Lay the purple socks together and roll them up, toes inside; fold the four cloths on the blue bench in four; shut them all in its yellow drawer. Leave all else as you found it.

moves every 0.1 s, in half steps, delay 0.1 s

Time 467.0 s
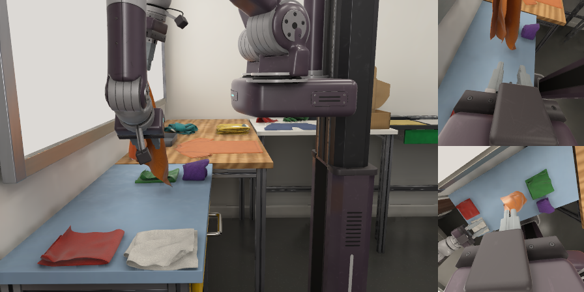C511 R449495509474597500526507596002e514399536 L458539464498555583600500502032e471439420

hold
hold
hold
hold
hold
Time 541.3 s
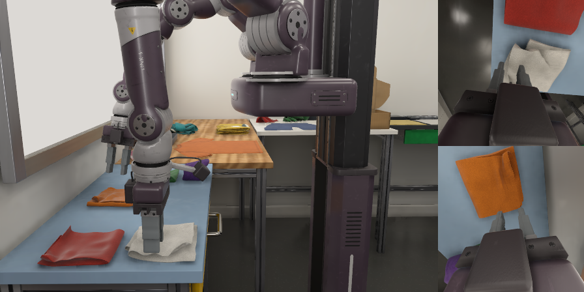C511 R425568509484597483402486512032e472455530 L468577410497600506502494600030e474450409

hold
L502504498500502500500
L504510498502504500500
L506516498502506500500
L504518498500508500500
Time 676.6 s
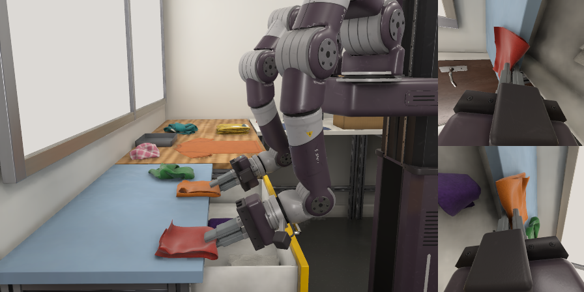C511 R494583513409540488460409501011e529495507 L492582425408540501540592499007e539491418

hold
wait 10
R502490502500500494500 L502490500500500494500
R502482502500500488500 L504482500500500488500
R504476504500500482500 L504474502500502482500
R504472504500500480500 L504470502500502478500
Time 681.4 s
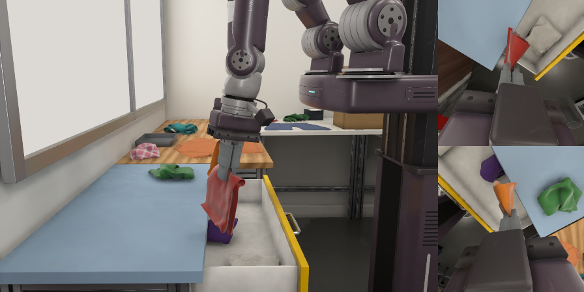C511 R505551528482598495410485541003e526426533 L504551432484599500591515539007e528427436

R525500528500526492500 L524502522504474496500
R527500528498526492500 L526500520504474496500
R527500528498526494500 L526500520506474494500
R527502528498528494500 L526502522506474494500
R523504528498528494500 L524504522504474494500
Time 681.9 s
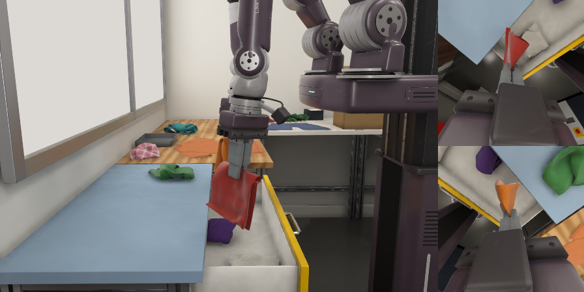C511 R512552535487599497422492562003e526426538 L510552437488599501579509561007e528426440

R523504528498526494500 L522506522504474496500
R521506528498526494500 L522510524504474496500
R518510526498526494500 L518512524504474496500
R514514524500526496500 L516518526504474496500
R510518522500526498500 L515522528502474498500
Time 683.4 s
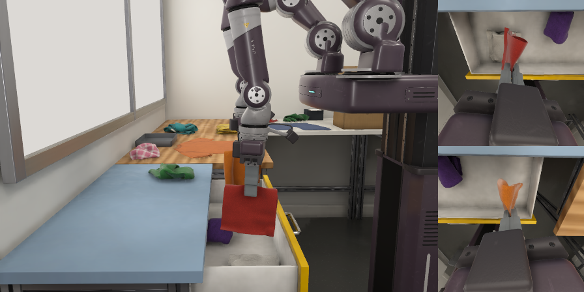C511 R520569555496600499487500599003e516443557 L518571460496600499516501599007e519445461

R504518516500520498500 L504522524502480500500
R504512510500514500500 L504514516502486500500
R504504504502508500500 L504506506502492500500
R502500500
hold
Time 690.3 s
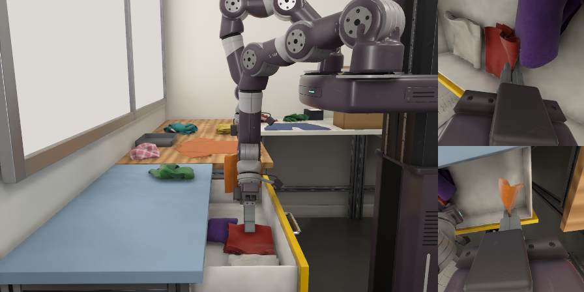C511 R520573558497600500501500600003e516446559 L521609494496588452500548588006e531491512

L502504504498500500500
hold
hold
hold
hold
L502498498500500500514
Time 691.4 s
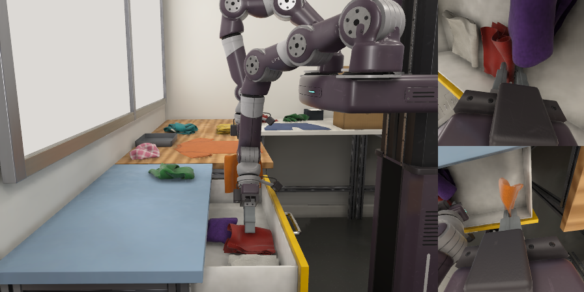C511 R520573558497600500501500600003e516446559 L521610496496586450500550586020e533493513

hold
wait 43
L500494500
L500488504
L500480508
L500474510502500502500
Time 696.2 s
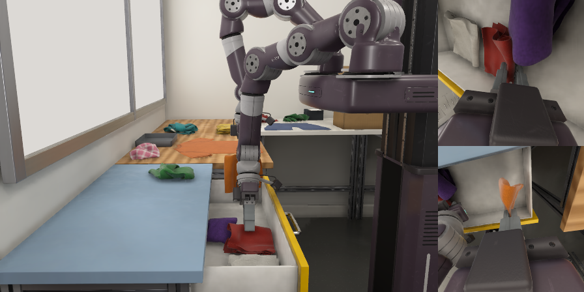C511 R520573558497600500501500600003e516446559 L521608497496586450500550586020e533491513

L498468510506500500500
L498466504510500500500
L498466500514500500500
L498466500514500500500
L498470500512500500500
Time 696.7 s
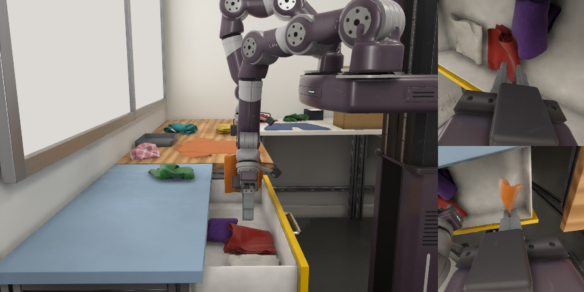C511 R520573558497600500501500600003e516446559 L520599499496591459500541591020e530479513

L498480498508500500500
L500488498506500500500
hold
L500498498500500500500
L500498498
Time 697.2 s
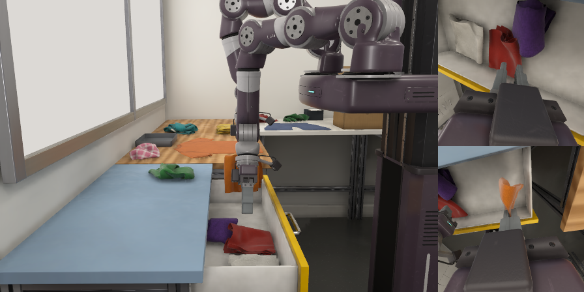C511 R520573558497600500501500600003e516446559 L519597499496593463500537593020e529475512

hold
hold
hold
R502500490 L498488484506500504500
R502500482 L493476468514502508500
R502500476 L495470460518502508500
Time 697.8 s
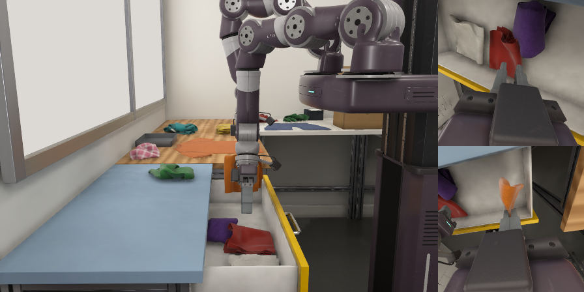C511 R521573557497600500501500600003e515446557 L519595497494594466500534594020e527471510

R502500476 L497468458518502508500
R504502476 L497468456520502508500
R503502472 L495466450524502508500
R501502468 L495466444526502508500
R501502464 L495472438524502504500
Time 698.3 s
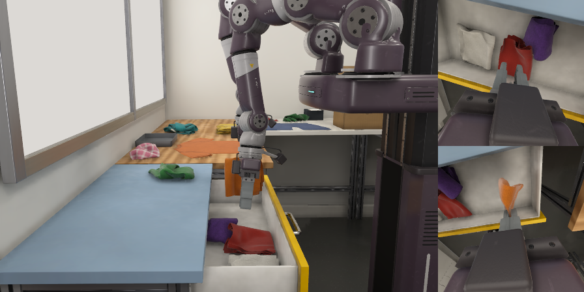C511 R521574550497600500501500600003e514448549 L516586485487598485500515599020e521460492

R501502464 L493476434524504500500
R501502468498502502500 L491478432524504500500
R501502470 L491480438522502500500
R504502476 L495484452516502500500
R504502484500500500500 L497488468512502500500
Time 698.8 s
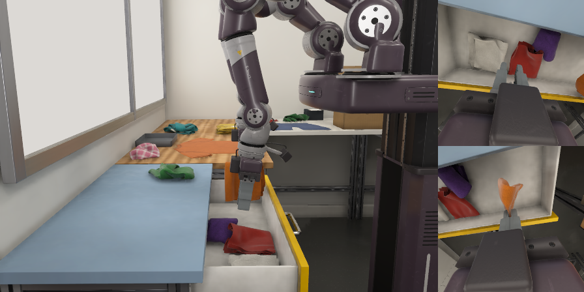C511 R520575541496600500502500600003e514449540 L514580467486599507502493600020e515454463

L500494484
R502498498
hold
hold
hold
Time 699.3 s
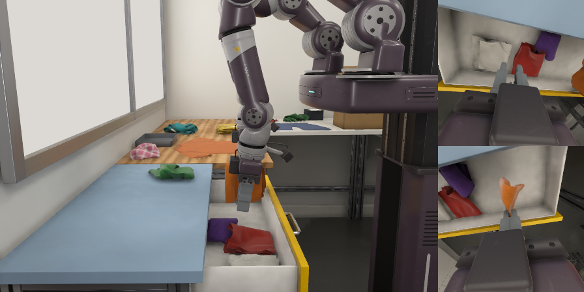C511 R521575539496600500502500600003e514449538 L513579464486598511503489599020e514454458

hold
L500498502
hold
hold
hold
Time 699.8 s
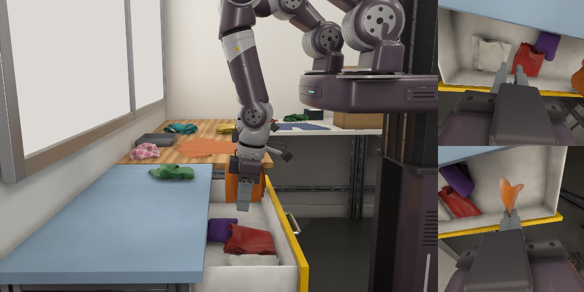C511 R521575539496600500502500600003e514449538 L513579464486598511503490599020e514454459

hold
L502498500500502500488
L502500506498508502500
L500502510494516506500
L502504516492522510500
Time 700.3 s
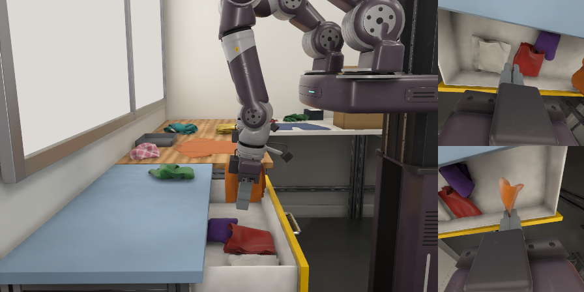C511 R521575539496600500502500600003e514449538 L513579465486598510505490599007e514454459

L502506520492526512500
L502506520492528512500
L502506520490530512500
L502506522490530512500
L502506522492530512500
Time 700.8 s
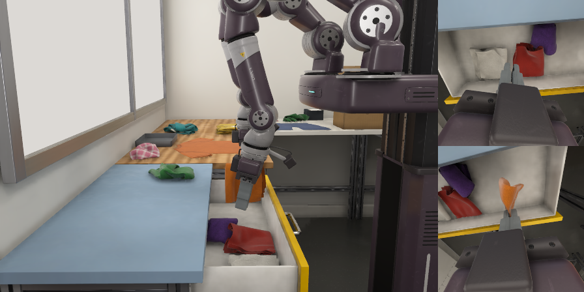C511 R521575539496600500502500600003e514449538 L513581470477597507533501594007e517457470

L502506520492530512500
L502506520492528512500
L502506520492528512500
L500506520490530514500
L500506520490530514500
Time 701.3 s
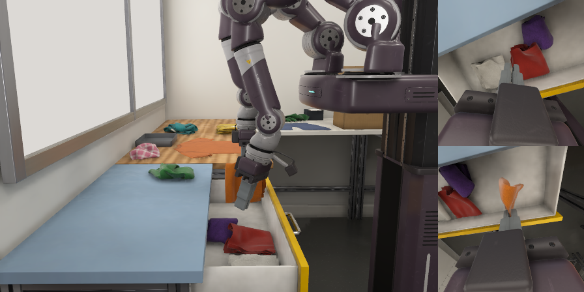C511 R521575539496600500502500600003e514449538 L513583476468594507557514581007e520462479

L502506522492528512500
L500506522492528512500
L500508522490528512500
L498510522486526514500
L494508522484524516500
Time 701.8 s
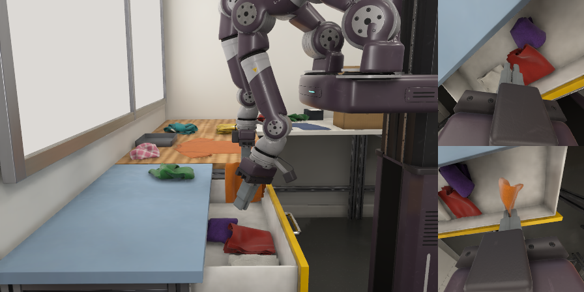C511 R521575539496600500502500600003e514449538 L513586482459591508574528561007e525467487

L496510524484524516500
L494510526484524518500
L494510524484524518500
L494510522484522516500
L494510522484522516500
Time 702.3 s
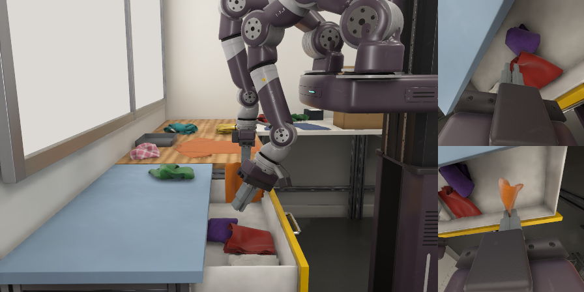C511 R521575539496600500502500600003e514449538 L511589489446584505579548538007e532474498

L492510524484524516500
L492510526484524516500
L494512524484524518500
L494512522484524518500
L488514520486522516500
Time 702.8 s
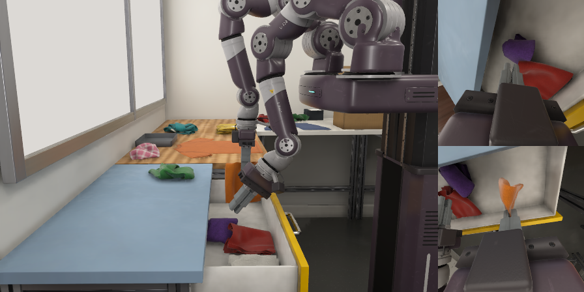C511 R521575539496600500502500600003e514449538 L509593496435576506576564512007e539483505

L476524518490516512500
L468536515492510508500
L470534509
L478524502500502500500
L488510500
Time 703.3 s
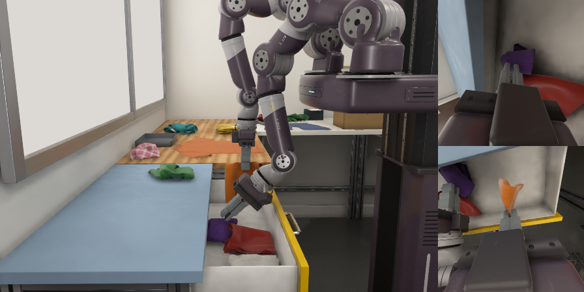C511 R521575539496600500502500600003e514449538 L502600501429570508570571499007e537492503

hold
hold
hold
L502500500
L500504500
L500508498
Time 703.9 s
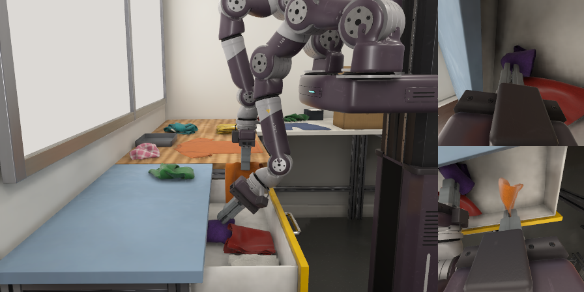C511 R521575539496600500502500600003e514449538 L501602501430571508571571499007e536493502

L502510498
L502510498
L500510500
L500510500
L502510498
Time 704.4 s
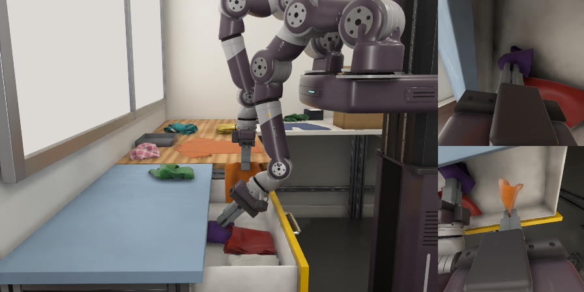C511 R521575539496600500502500600003e514449538 L500605501430571508571571499006e536496502

L502510498
L500510500
L502510498
L502510498
L500508500
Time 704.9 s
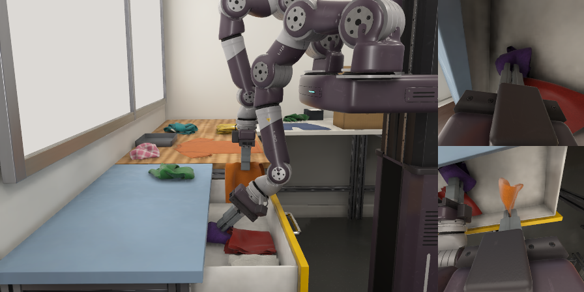C511 R521575539496600500502500600003e514449538 L500608500430571508571571499006e537499501

L502496498
hold
hold
hold
hold
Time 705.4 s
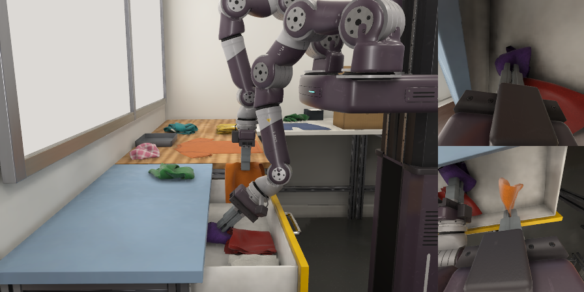C511 R521575539496600500502500600003e514449538 L500608500430571508571571499006e537498501

hold
L498498500
L494498500
L490500498
L488500498
L490500500
L490500500
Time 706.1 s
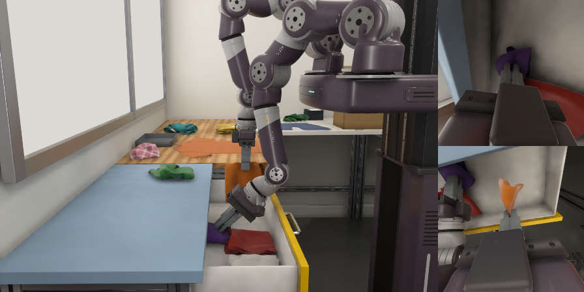C511 R521575539496600500502500600003e514449538 L498607500430571508571571499006e535498500

L490500498
L490498498
L490498498
L490500500
L490500500
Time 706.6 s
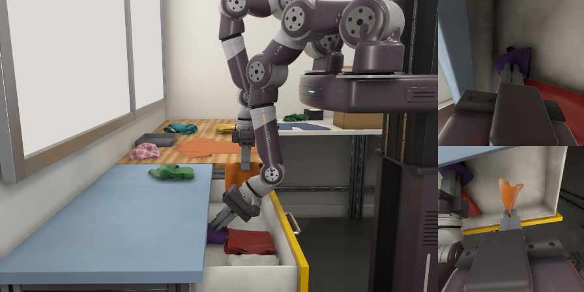C511 R521575539496600500502500600003e514449538 L495607501430571508571571498006e533498499

L490500498500498500500
L488500498
L488500500
L490500500
hold
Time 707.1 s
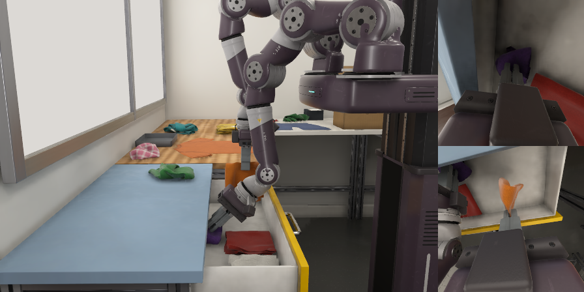C511 R521575539496600500502500600003e514449538 L492607501430571508571571499006e531498498

L500498498
hold
hold
hold
L512486498
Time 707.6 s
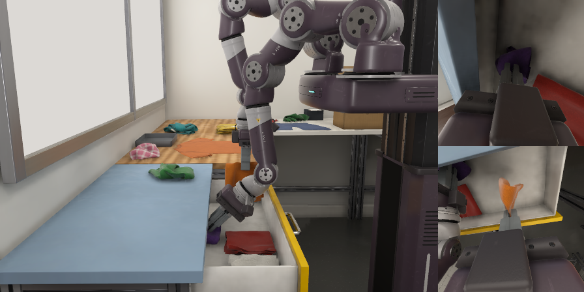C511 R521575539496600500502500600003e514449538 L491607501430571508571571499006e531498498

L526470498
L538456495
L548450493502500502500
L550448489
L548450483500500500500
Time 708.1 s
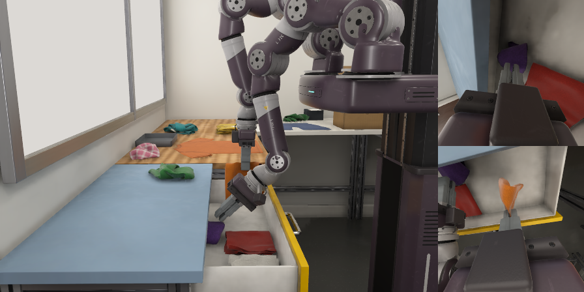C511 R521575539496600500502500600003e514449538 L500598499430570508571571500007e534490501

L537458469504500490500
L525466456508500478500
L517472446509500472500
L515476442509500470500
L515476442509500470500
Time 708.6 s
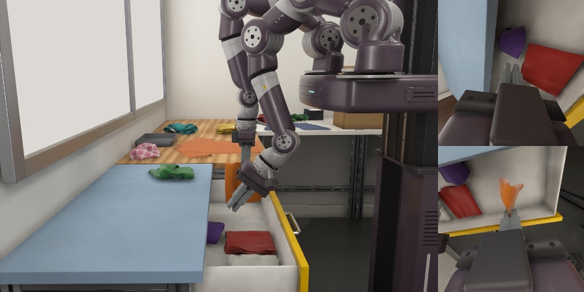C511 R521575539496600500502500600003e514449539 L508588489442581512581558502007e529477495

L515474444509500470500
L513474444511500470500
L513476442511500470500
L513476442509500470500
L513474444509500470500
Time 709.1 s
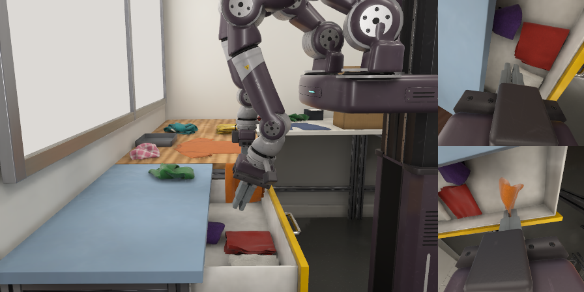C511 R521575539496600500502500600003e514449539 L512581471469593521595530507007e514461462

L511478456508500476500
L507486468506500484500
L504492484502500492500
hold
hold
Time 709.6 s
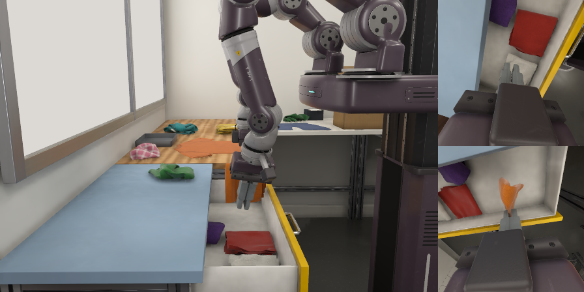C511 R521575539496600500502500600003e514449538 L513578464481595525598517508007e513455449

hold
R500510504502500500500 L496490494504502500500
R498522508504500500500 L488478488508504498500
R496530508508500500500 L482470484514504498500
R496536506510500500500 L480464480516504498500
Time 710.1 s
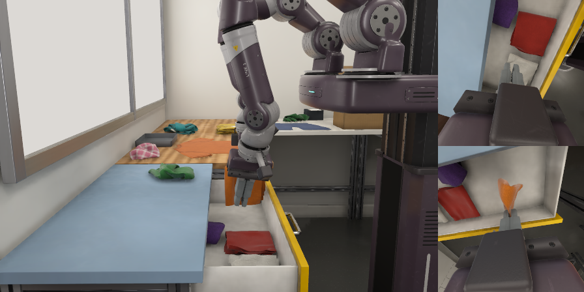C511 R520580541497600503502497600003e512454538 L511574462483594530598516507007e513451443

R498536492512500500500 L478460478516506498500
R500530478514500500500 L476460478518506498500
R499524470514500502500 L478460478518506498500
R499524468514500502500 L478460478518506498500
R497524470512500500500 L478460480518506498500
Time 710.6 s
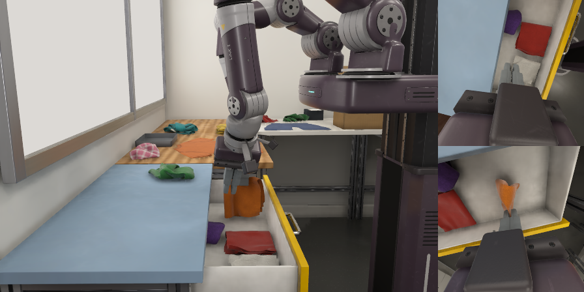C511 R519589535497599515502485599003e512463523 L504563456486588545599514503007e514443430

R499526470512500500500 L478460480516506496500
R499528472512500500500 L478460480516506496500
R499528472512500502500 L478460480518506498500
R499528472510500502500 L478460480518506498500
R502528474510500500500 L478460480518506498500
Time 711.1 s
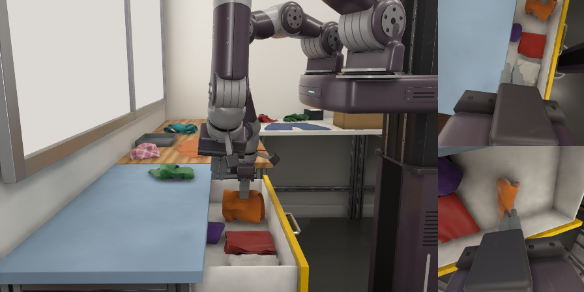C511 R519597526497596526502474596003e514472507 L497553449492581558599510500007e517439421

R502522480508502500500 L482468486514504498500
R502514486506502500500 L488478492510502498500
R500506494 L496488498
R502502500
hold
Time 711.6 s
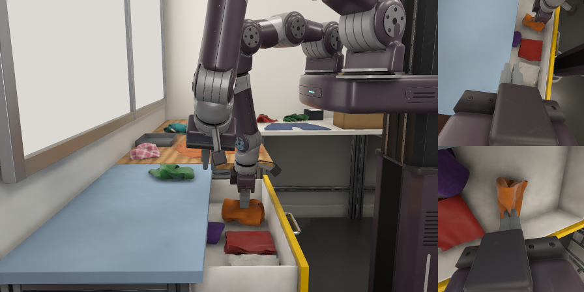C511 R519600523498595531503469595003e516476502 L494548447494576564600509498007e518438419

hold
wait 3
R502498504 L502498504
hold
hold
hold
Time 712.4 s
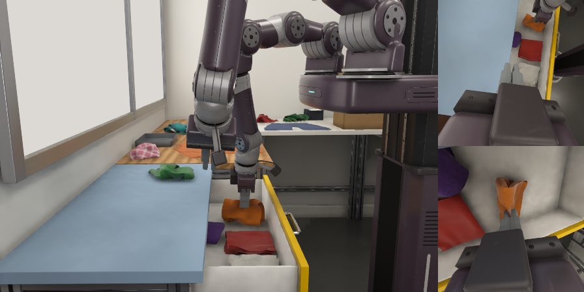C511 R519600523498595531503469595003e516476502 L494548447494576564600509499007e517438419

R500504496504502502500
R500508488508506502500
R500512480510508500500
R498516474510510500500
R495518472510512500500
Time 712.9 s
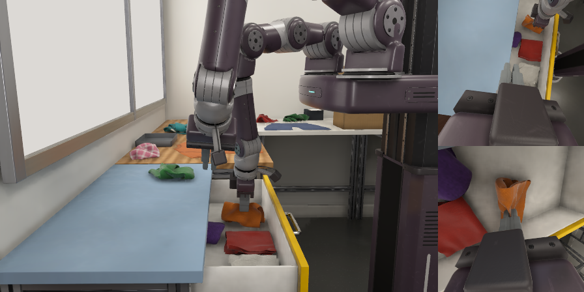C511 R518603519499593538508462592003e519480497 L494548447494576564600509499007e517438419

R498518474510510500500
R500518476510510500500
R500518476510510500500
R498516480508506500500
R500510488504504500500
